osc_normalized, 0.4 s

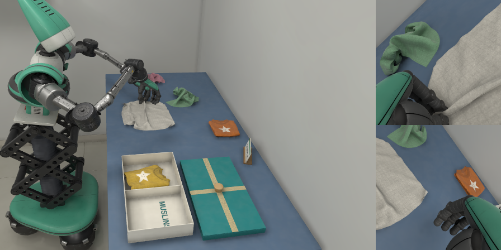R 524 -178 216, -15 -7 -99, 90 41 -17, 49, tips 15 15 125, 21 79 125, 4 79 125, -13 80 122, -28 81 109. L 546 198 23, -1 0 -100, -100 1 1, 0, tips 15 -40 125, 22 -52 126, 6 -49 126, -12 -47 122, -28 -49 109. Base. Camera 384 -1653 990, 20 83 -52, 98 -20 7

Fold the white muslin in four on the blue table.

[0.011, 0.042, -0.084, 0.008, -0.026, -0.056, -0.04, 0.000, 0.000, 0.000, 0.000, 0.000, 0.000, 0.000, 0.000, 0.000, 0.000, 0.000, 0.000, 0.000, 0.000, 0.000, 0.000, 0.000, 0.000, -0.004, -0.002, 0.005, 1.00, 0.000, 0.000, 0.000, 0.000, 0.000, 0.000, 0.000, 0.000, 0.000, 0.000, 0.000, 0.000, 0.000, 0.000, 0.000, 0.000, 0.000, 0.000]
